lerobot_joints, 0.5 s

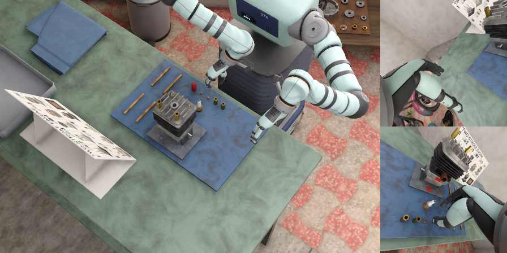R joints 130 28 -93 113 -131 114 -78, 415 26 144, 0 -1 -100, 87 -50 1, 16, tips 13 19 104, 13 60 105, 5 36 62. L joints 71 73 -15 103 118 -121 70, 540 307 286, 0 0 -100, -98 18 0, 81, tips 13 7 104, 17 -86 105, 3 -86 105. Torso joints 178. Base. Camera 1276 623 1719, -37 -31 -87, -62 79 -2
{"right_j1.pos": 129.7, "right_j2.pos": 27.7, "right_j3.pos": -93.0, "right_j4.pos": 113.1, "right_j5.pos": -131.0, "right_j6.pos": 114.2, "right_j7.pos": -78.2, "right_grip.pos": 20, "right_thumb_x.pos": 12.7, "right_thumb_y.pos": 19.4, "right_thumb_z.pos": 104.1, "right_index_x.pos": 12.9, "right_index_y.pos": 59.8, "right_index_z.pos": 105.2, "right_middle_x.pos": 4.9, "right_middle_y.pos": 36.4, "right_middle_z.pos": 61.9, "left_j1.pos": 71.3, "left_j2.pos": 72.7, "left_j3.pos": -14.9, "left_j4.pos": 103.3, "left_j5.pos": 117.6, "left_j6.pos": -121.1, "left_j7.pos": 69.8, "left_grip.pos": 100, "left_thumb_x.pos": 12.6, "left_thumb_y.pos": 7.2, "left_thumb_z.pos": 104.3, "left_index_x.pos": 17.4, "left_index_y.pos": -86.2, "left_index_z.pos": 104.9, "left_middle_x.pos": 3.3, "left_middle_y.pos": -86.0, "left_middle_z.pos": 105.0, "t1.pos": 178.0, "forward.pos": 0.0, "left.pos": 0.0, "turn_left.pos": 0.0}

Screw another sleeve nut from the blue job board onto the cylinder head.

{"right_j1.pos": 123.5, "right_j2.pos": 22.2, "right_j3.pos": -97.4, "right_j4.pos": 111.8, "right_j5.pos": -135.9, "right_j6.pos": 110.6, "right_j7.pos": -71.3, "right_grip.pos": 20, "right_thumb_x.pos": 12.8, "right_thumb_y.pos": 19.2, "right_thumb_z.pos": 104.1, "right_index_x.pos": 12.7, "right_index_y.pos": 59.9, "right_index_z.pos": 105.2, "right_middle_x.pos": 4.8, "right_middle_y.pos": 36.4, "right_middle_z.pos": 62.0, "left_j1.pos": 71.3, "left_j2.pos": 72.7, "left_j3.pos": -14.9, "left_j4.pos": 103.4, "left_j5.pos": 117.7, "left_j6.pos": -121.1, "left_j7.pos": 69.9, "left_grip.pos": 100, "left_thumb_x.pos": 12.7, "left_thumb_y.pos": 7.6, "left_thumb_z.pos": 104.2, "left_index_x.pos": 17.4, "left_index_y.pos": -86.2, "left_index_z.pos": 104.7, "left_middle_x.pos": 3.2, "left_middle_y.pos": -85.8, "left_middle_z.pos": 105.0, "t1.pos": 178.1, "forward.pos": -0.1, "left.pos": 0.0, "turn_left.pos": 0.0}
